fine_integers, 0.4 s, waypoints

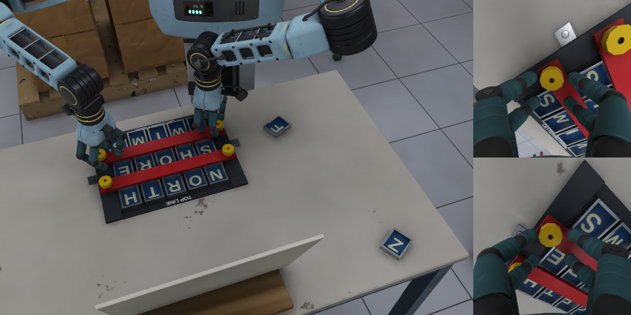R 368 -268 44, 0 0 -100, -84 55 0, 37, tips 19 -26 131, 19 27 131, -19 24 131, -19 -24 130. L 265 -21 43, 0 0 -100, 97 -26 0, 37, tips 18 27 131, 19 -26 131, -19 -24 130, -19 24 130. Base. Camera 1066 31 900, -63 1 -78, 2 100 0
36799,-26842,4413,14896,-27653,-12,3678,1894,-2630,13073,1857,2667,13103,-1857,2394,13067,-1857,-2389,13048,26486,-2108,4283,-24861,-19133,-16,3661,1820,2674,13114,1857,-2608,13081,-1857,-2388,13047,-1857,2367,13035,0,0,0

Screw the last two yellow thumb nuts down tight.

34877,-26806,4354,27320,-15512,-14,3610,1891,-2584,13071,1857,2629,13096,-1857,2592,13082,-1857,-2508,13066,28315,-1553,4290,-10958,-29396,-68,3629,1822,2642,13128,1857,-2570,13077,-1857,-2514,13088,-1857,2480,13064,21,7,0
